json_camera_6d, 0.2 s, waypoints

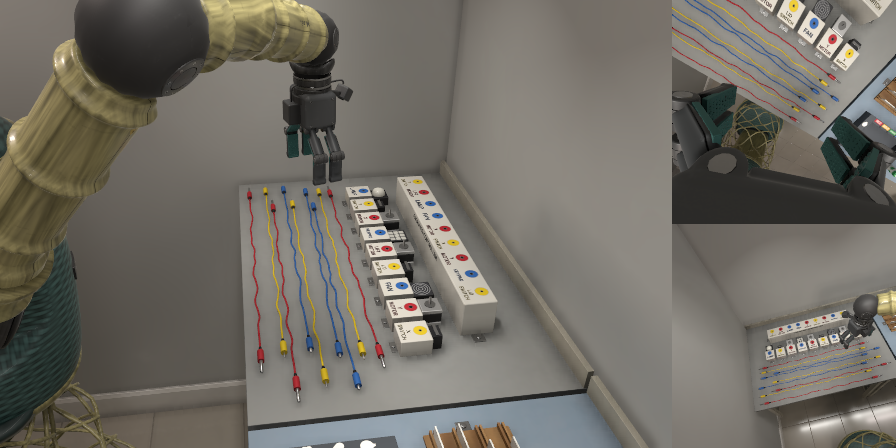R -41 -100 1126, -1 86 51, 42 46 -78, 112. Base. Camera 810, 1 -86 -51
{"arm": {"position": [-0.041, -0.100, 1.126], "rotation": [0.909, -0.205, 0.362, 0.416, 0.464, -0.782], "gripper": 0.112}, "base": [0.000, 0.000, 0.000]}

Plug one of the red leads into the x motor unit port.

{"arm": {"position": [-0.042, -0.100, 1.125], "rotation": [0.909, -0.206, 0.361, 0.416, 0.463, -0.783], "gripper": 0.112}, "base": [0.041, 0.000, -0.001]}
